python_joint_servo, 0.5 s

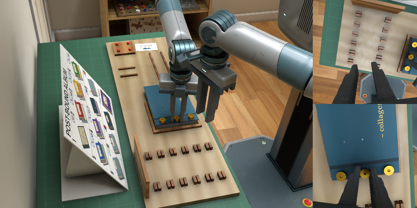R joints 85 4 -99 85 -95 80 -167, 583 89 63, 0 0 -100, -93 36 0, 20. L joints 99 49 -91 106 -83 94 -107, 584 273 245, 0 0 -100, 25 -97 0, 29. Torso joints 753. Base. Camera 959 926 924, -25 -71 -66, -95 31 3
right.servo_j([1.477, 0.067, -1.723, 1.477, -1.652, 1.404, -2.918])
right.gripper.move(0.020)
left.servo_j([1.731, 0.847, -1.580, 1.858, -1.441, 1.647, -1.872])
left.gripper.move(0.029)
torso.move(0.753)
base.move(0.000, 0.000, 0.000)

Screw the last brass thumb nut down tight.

right.servo_j([1.457, 0.071, -1.695, 1.477, -1.672, 1.427, -1.986])
right.gripper.move(0.013)
left.servo_j([1.731, 0.847, -1.580, 1.857, -1.441, 1.646, -1.873])
